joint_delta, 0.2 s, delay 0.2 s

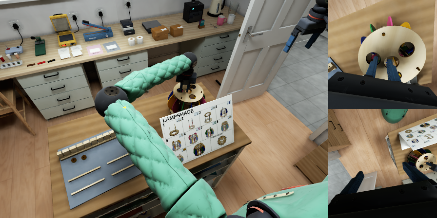R joints 144 63 -122 113 -63 98 -135, 630 -393 536, 0 0 -100, 0 100 0, 110. L joints 93 24 -101 87 93 -81 -143, 852 11 180, -1 0 -100, -42 -91 0, 26. Torso joints 751. Base. Camera 107 410 970, 61 -22 -76, -31 -95 3

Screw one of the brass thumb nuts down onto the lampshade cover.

R500499500500501500500500 L533534504541523481640500 B500500500
